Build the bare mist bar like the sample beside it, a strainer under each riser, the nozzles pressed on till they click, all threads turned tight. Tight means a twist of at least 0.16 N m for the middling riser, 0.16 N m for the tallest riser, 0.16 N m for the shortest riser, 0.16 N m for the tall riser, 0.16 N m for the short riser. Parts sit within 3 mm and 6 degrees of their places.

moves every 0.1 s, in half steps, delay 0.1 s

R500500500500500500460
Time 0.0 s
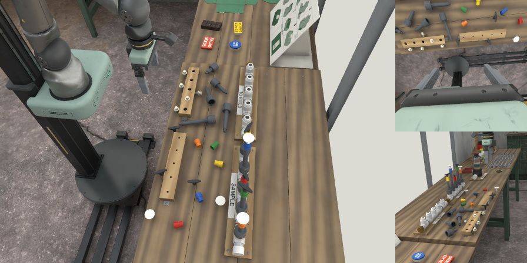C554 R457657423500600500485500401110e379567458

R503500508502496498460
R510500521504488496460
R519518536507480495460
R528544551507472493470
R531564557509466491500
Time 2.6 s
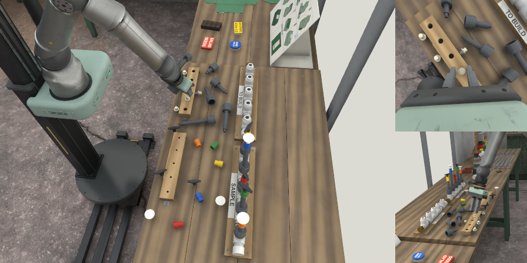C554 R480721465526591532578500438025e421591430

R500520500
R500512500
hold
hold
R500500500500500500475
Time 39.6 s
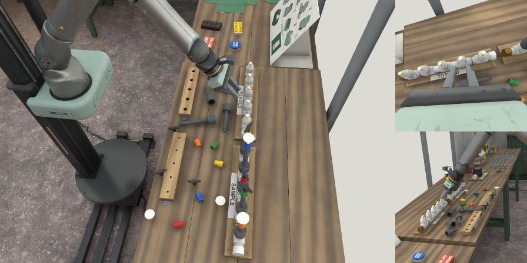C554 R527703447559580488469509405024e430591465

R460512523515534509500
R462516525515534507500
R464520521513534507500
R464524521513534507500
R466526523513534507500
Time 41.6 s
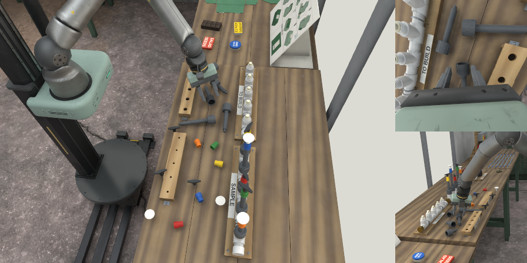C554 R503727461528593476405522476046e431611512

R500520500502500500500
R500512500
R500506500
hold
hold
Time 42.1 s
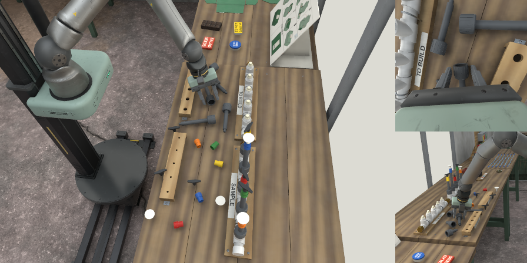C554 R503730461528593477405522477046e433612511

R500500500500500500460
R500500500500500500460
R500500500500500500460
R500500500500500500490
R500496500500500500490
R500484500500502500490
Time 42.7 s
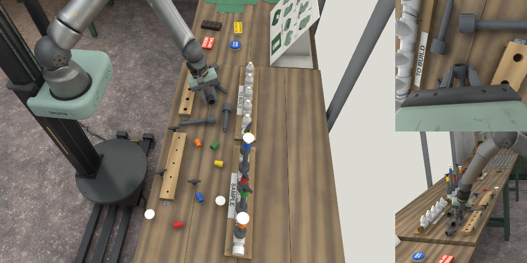C554 R503730461528593477405522477032e433611511

R500472500500504498500
R504464502505512488500
R510462505510520479500
R513462507512524475500
R517464512514524475500
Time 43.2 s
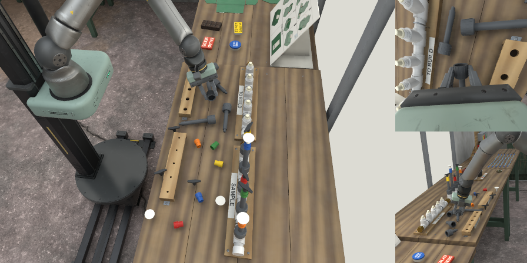C554 R504723462534591478406531486032e429606510

R521466514514524475500
R523470516516522475500
R521476516514518479500
R515480509514516483500e505456394
R515482513513514485500e508462384
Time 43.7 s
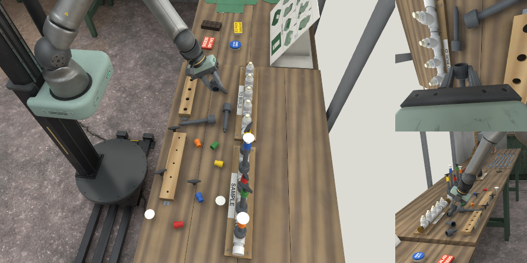C554 R509714466550584480416553513032e426592491

R523474514516514481500
R526474524518516477500
R530474525520520476500
R530476525522520476500
R532478527524518476500
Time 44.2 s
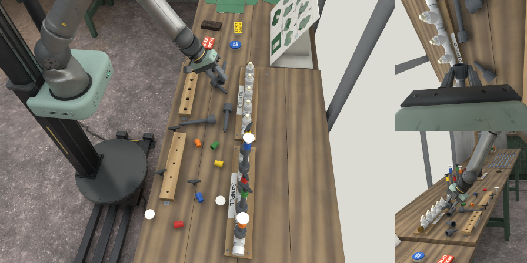C554 R516707471563576484432564535032e428589470

R530480525524518478500
R530482525526516478500
R530484527526516478500
R530484525526516478500
R532484527526514478500
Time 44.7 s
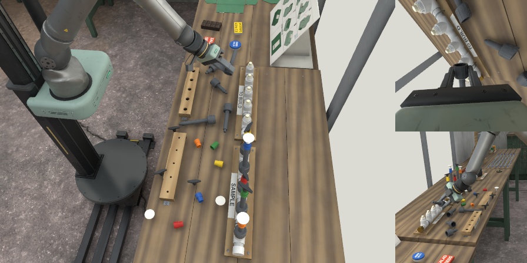C554 R525702477576564488454565560032e431592462

R532486525528512478500
R532488525530512479500
R530490527530512479500
R530492527528512478500
R532494527530510479500
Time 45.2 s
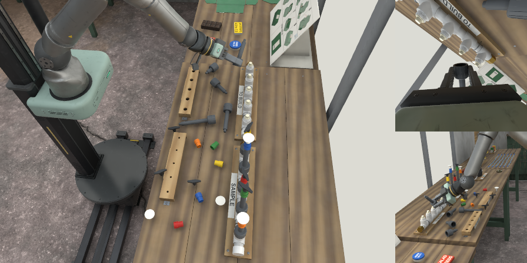C554 R532699484586551493474555579032e436597457

R532496525530508481500
R532498525532508481500
R530502527532508481500
R528508525532506481500
R526514524532504481500
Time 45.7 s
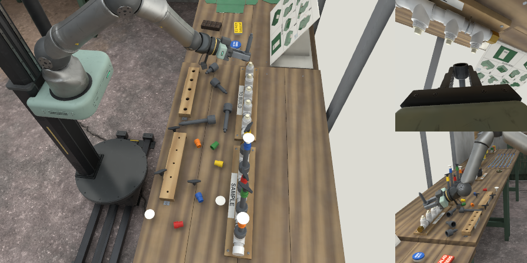C554 R542698492594533498491530595032e446611451

R523520518532502481500e535570471
R517526514532502483500
R509526509527502486500
R503520506521500488500
R500510502513500493500
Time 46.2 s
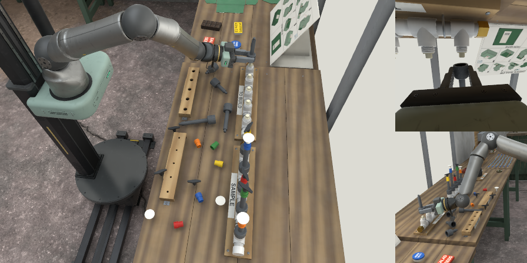C554 R547704496598518503497503600032e453627445

R500504500
hold
hold
R500510498498500500500
R500518498
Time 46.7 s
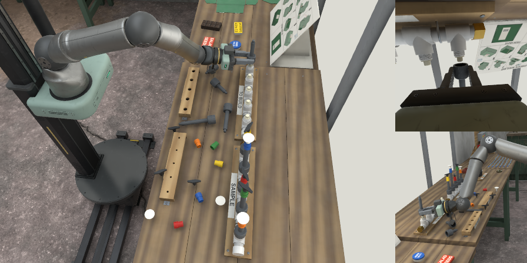C554 R547705496599516503497500600032e454629444

R500522500498500498500
R500520500
R500516500
R500514500
R500512500
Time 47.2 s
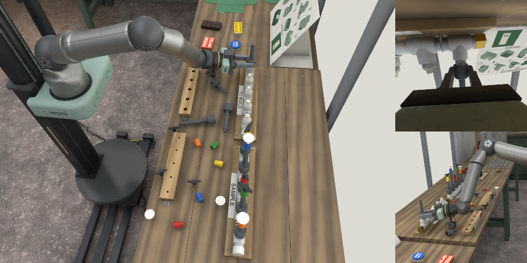C554 R547710495599515503497501600032e455633445

R500510500
R500504498500512500500
R500504498500526500500
R500504496500530500500
R500504496500530500500
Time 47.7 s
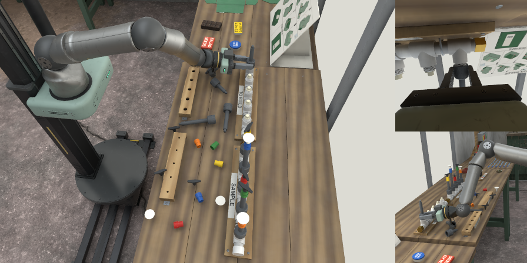C554 R547711495598515491509501600032e457636450

R500504496500530500500
R500502496500530500500
R500502496500530500500
R500502496500530500500
R500502498500524500500
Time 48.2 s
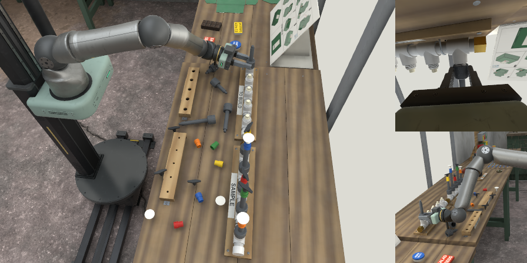C554 R547711495592515463537501593032e460642460

R500502498500518500510
R500502498500510500509
hold
hold
hold
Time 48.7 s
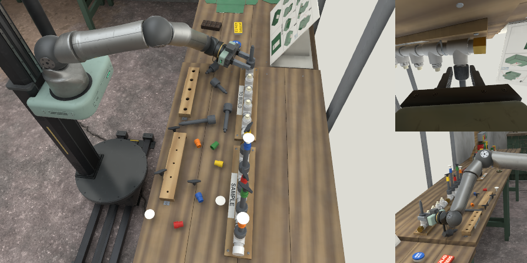C554 R547712495587515453547501588041e460644463

hold
R490508497505500510500
R487514493510500519500
R508508483509500515500
R532506475
R547504468
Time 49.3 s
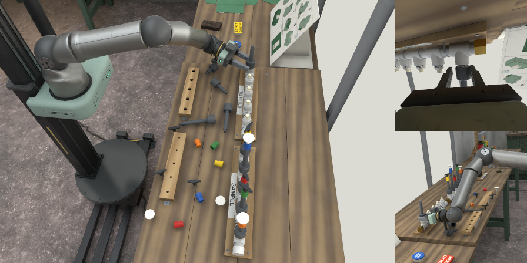C554 R546713494586525455546500589042e460642459

R547502470
R535502489
R519502512
R490500525
R466500527
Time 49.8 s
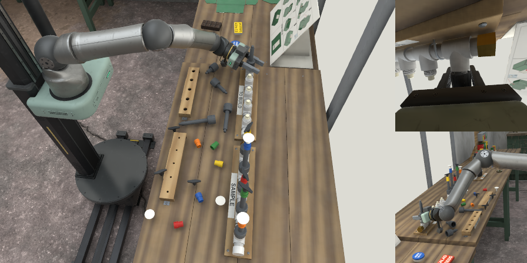C554 R555714491585526454548500588042e460645460

R453500530
R454500526
R465500507
R481500486
R510500473
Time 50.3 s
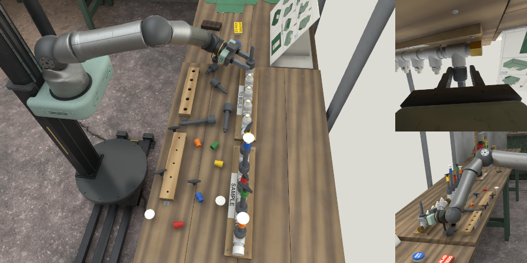C554 R545714495585526455547500588041e460642460

R534500473
R547500468
R547500470
R535498489
R519498512
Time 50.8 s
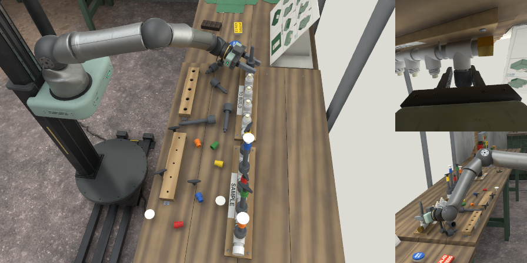C554 R554714490585526455547500588042e460645459

R492500525
R466500527
R453500530
R454500526
R463500507
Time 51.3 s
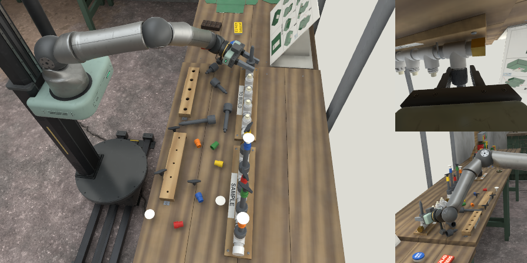C554 R548714495585526454547500588042e460643461

R481500486
R510500473
R534500473
R547500466
R547500470
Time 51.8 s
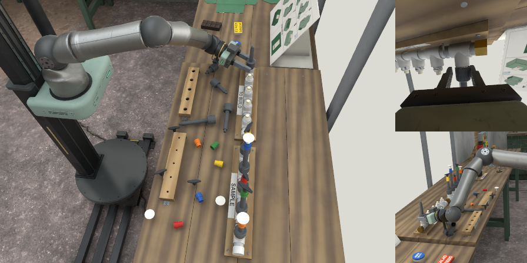C554 R549714492586526455546500589042e460643459

R537500489
R519500512
R490500527
R464500527
R453498530
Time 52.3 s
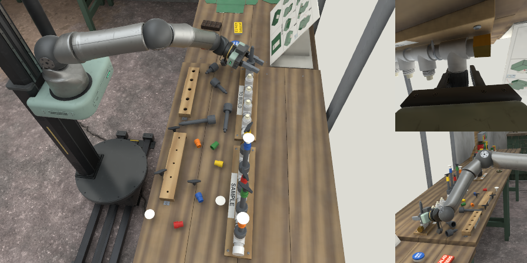C554 R555714492585526454548500588042e460645461

R454498526
R465500507
R481500484
R511500471
R534500473
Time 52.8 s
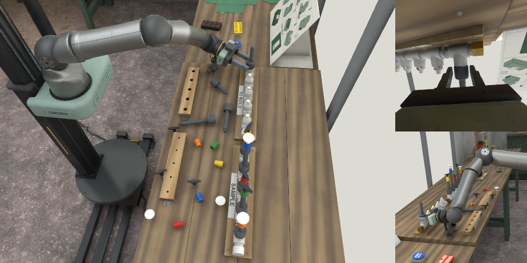C554 R545714495585526455547500588041e460642460

R549498468
R547498470
R535498489
R519500512
R492500527
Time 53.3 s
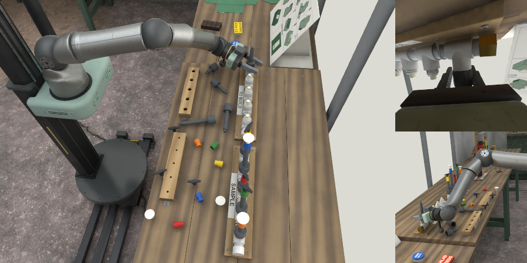C554 R555714490585526454547500588041e460645460

R466500527
R453500530
R454500526
R465500507
R481500486
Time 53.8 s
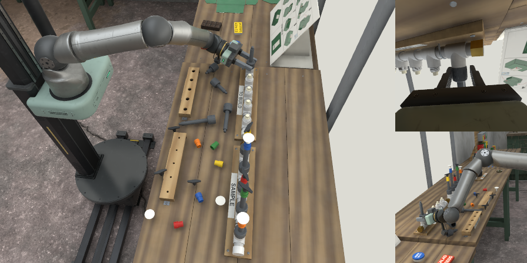C554 R546714496585526454547500588041e460642461

R508500473
R534500473
R547498468
R547498470
R537500487
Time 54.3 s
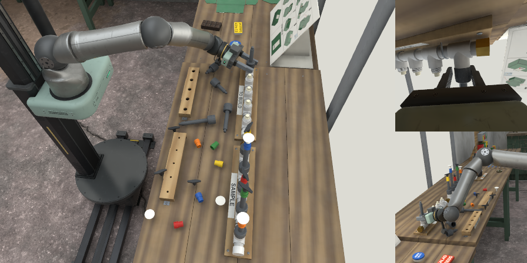C554 R552714491586526455546500589042e460643459

R521502510
R492500525
R466498527
R453498530
R455500528500496500500
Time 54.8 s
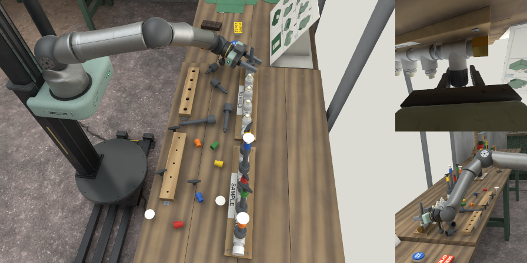C554 R552714493585526454547500588042e460644461

R472500520500484500500
R489500509500472500500
R500500502500468500500
R502500500500466500500
R502500498500464500500
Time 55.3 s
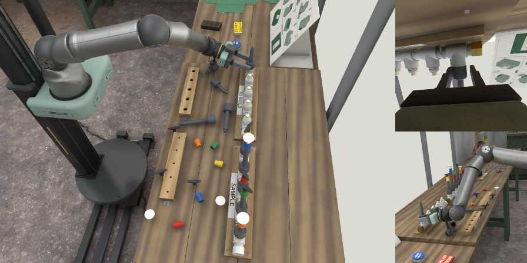C554 R546714496593525472529500596042e458637453

R502500498500464500500
R502500496500466502500
R500500496500468502500
R498500498500480500500
hold
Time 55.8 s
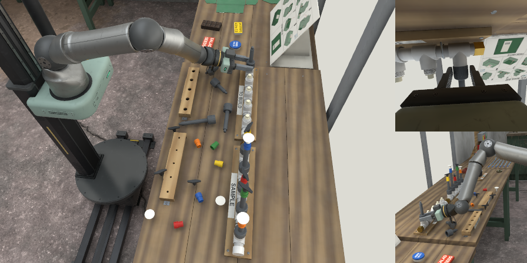C554 R547714495597526502498500600041e455633442

hold
R500500500500500500485
hold
hold
hold
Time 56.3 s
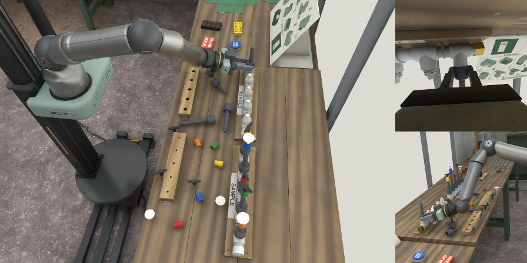C554 R546714496597526503497501600033e455633442

hold
R500500498500508500492
R500500498500516500500
R500500498500528500500
R500500496500540500500
R500500496500542500500
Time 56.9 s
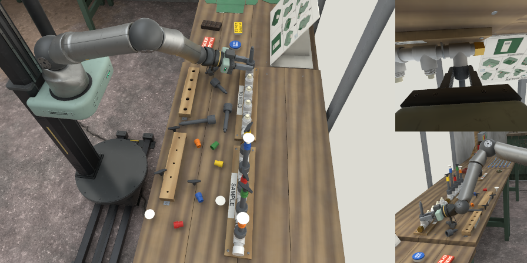C554 R547714495596526491509500600034e457635448

R498500496500542498500
R498500496500540498500
R498500498500540500500
R498500498500532500500
R498500498500522500500
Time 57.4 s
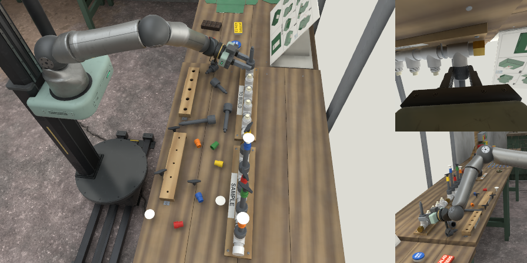C554 R547714495588526461540500591033e459640458

R498500498500514500500
hold
hold
R498500500500506500511
hold
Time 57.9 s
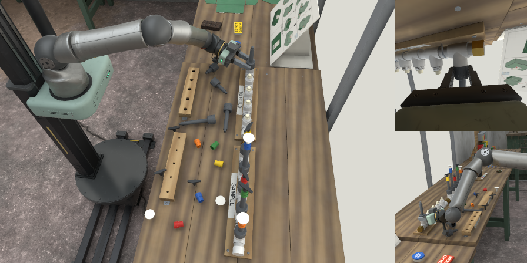C554 R547714495585526454548500588033e460642461

hold
hold
R498498500
R492494503
R483488509
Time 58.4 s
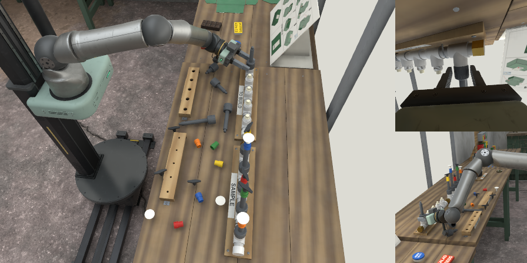C554 R546713495584526452550500587044e460642462

R471482515500498502500
R457476510501496506500
R446480477502492518500
R437488440506486529500
R439496416507482533500
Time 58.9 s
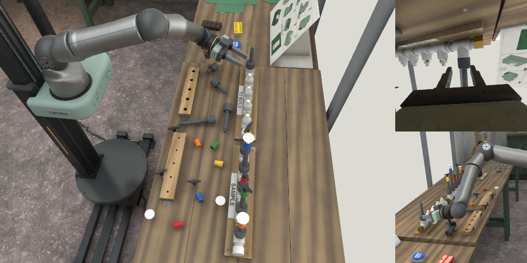C554 R535709494583534456546503589044e455630452

R444504409505482535503
R448510407505480535500
R450510405507480533500
R452512405509480531500
R454516408509478531500
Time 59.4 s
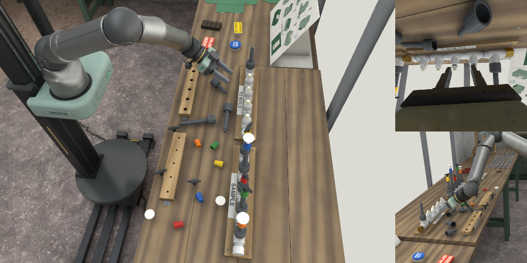C554 R519710469575561474526508596047e438612425

R454520406507476531500
R454522406507476531500e427464441
R456530410509476531500
R459538414510478529500
R471540437508480521500
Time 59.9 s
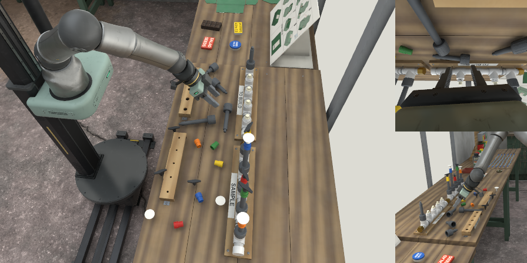C554 R506717443558582495503504600047e420603411

R483536464507486515500
R491522485503492508500
R498506496
hold
hold
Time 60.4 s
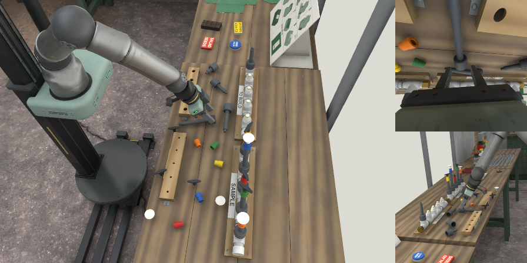C554 R503723436550587503493500600047e421602413

R500518502
R500532502502502500500
R502532502
R500520502
R500510500
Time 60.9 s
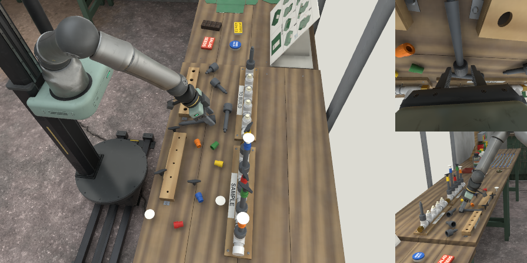C554 R503728437550587504494499600047e422607409

R500506500
R500502500
hold
R500500500500500500460
R500500500500500502460
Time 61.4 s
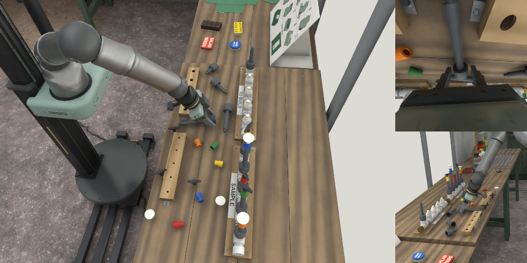C554 R503730437550587504494499600047e423609407

R500500500500500500460
hold
R500498498500500500500
R500486500
R500474502498496500500
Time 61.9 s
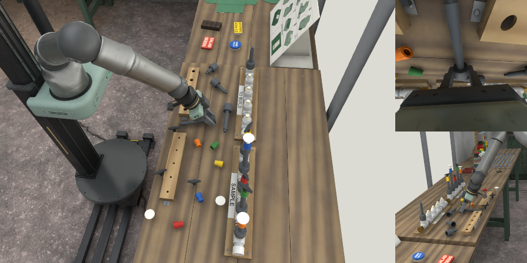C554 R503729437550587504494499600033e422608409

R502472504492484497500
R505476507488472495500
R509478509487466493500
R511480511485466493500
R511482511485466493500
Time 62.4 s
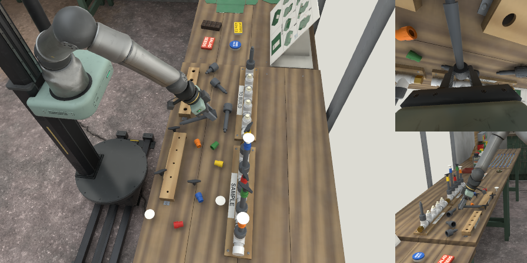C554 R505722438552585507473509596033e421601414

R513482513485466491500
R513484515485466491500
R515486515485468491500
R515486515485468491500
R513486515485468491500
